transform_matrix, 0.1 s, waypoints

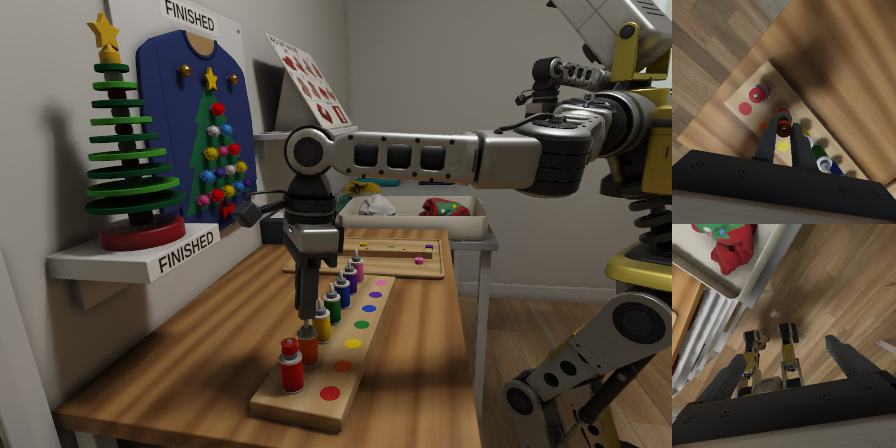R 306 -151 245, 0 0 -100, 0 -100 0, 110. L 139 762 111, 3 12 -99, 96 -29 0, 19. Base. Camera -279 989 356, 80 -54 -27, -58 -82 -5
right matrix: 1.000 0.000 0.000 0.306 0.000 -1.000 0.000 -0.151 0.000 0.000 -1.000 0.245; gripper: 0.110
left matrix: 0.290 0.957 0.032 0.139 0.949 -0.291 0.117 0.762 0.121 -0.003 -0.993 0.111; gripper: 0.019
base: 0.000 0.000 0.000

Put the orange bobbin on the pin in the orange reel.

left matrix: 0.290 0.957 0.034 0.139 0.949 -0.292 0.117 0.762 0.122 -0.002 -0.993 0.107; gripper: 0.009
base: 0.000 0.000 -0.001
